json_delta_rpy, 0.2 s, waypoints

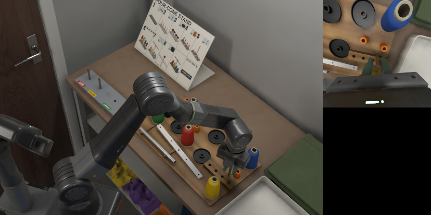R 336 -500 71, 0 0 -100, -26 -97 0, 25. Base. Camera -595 -490 1469, 63 18 -76, 28 -96 1

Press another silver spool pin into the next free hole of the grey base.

{"arm": {"position": {"x": -0.5, "y": -0.3, "z": -1.7}}, "base": {"forward": -0.2, "left": 0.1, "turn_left": 0.0}}
